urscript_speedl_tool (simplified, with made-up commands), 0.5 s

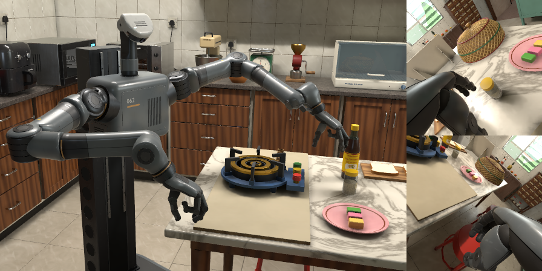R -34 558 1060, 0 100 0, 100 0 8, 30, tips 17 23 123, 26 70 125, 6 70 124, -13 40 66. L 498 516 1577, 0 100 0, -91 0 42, 90, tips 17 7 124, 28 -100 125, 6 -100 125, -13 -40 66. Base. Camera 681, 1 29 96, 100 -2 0

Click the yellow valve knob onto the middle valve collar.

halt
